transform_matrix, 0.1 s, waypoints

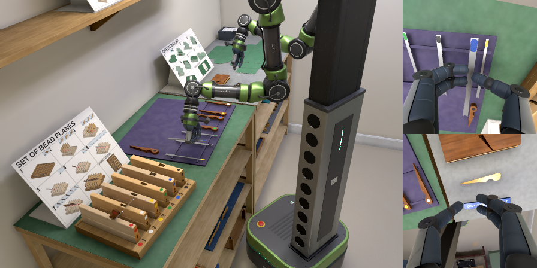R 553 -54 173, 11 5 -99, 41 -91 0, 24, tips 0 -21 145, 12 20 146, -12 20 146. L 221 488 82, -1 -5 -100, -55 83 -4, 3, tips 0 11 126, 12 -9 129, -12 -9 130. Base. Camera -856 1172 972, 69 -46 -55, -60 -80 -8
right matrix: 0.908 0.405 0.110 0.553 0.402 -0.914 0.050 -0.054 0.121 -0.001 -0.993 0.173; gripper: 0.024; thumb: 0.000 -0.021 0.145; index: 0.012 0.020 0.146; middle: -0.012 0.020 0.146
left matrix: -0.835 -0.550 -0.015 0.221 -0.549 0.834 -0.053 0.488 0.042 -0.036 -0.998 0.082; gripper: 0.003; thumb: 0.000 0.011 0.126; index: 0.012 -0.009 0.129; middle: -0.012 -0.009 0.130
base: 0.000 0.000 0.000

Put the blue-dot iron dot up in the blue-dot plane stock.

right matrix: 0.908 0.405 0.110 0.553 0.402 -0.914 0.050 -0.053 0.120 -0.001 -0.993 0.173; middle: -0.012 0.019 0.146
left matrix: -0.847 -0.525 -0.081 0.213 -0.517 0.850 -0.100 0.493 0.122 -0.043 -0.992 0.124; gripper: 0.000; thumb: 0.000 0.002 0.121; index: 0.012 -0.002 0.125; middle: -0.012 -0.001 0.125
